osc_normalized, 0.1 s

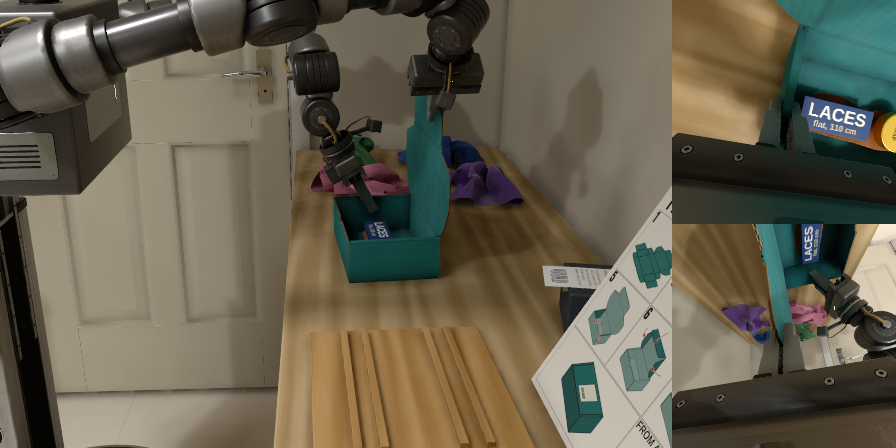R 689 -15 276, -4 64 -77, -100 -7 -1, 2. L 593 156 58, 47 3 -88, 7 -100 1, 9. Base. Camera 484 -1281 538, 3 94 -34, 100 -3 -1

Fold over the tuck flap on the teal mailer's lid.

[-0.020, 0.001, -0.006, 0.008, -0.095, -0.001, 0.94, 0.000, 0.000, 0.000, 0.000, 0.000, 0.000, 1.00, 0.000, 0.000, 0.000]
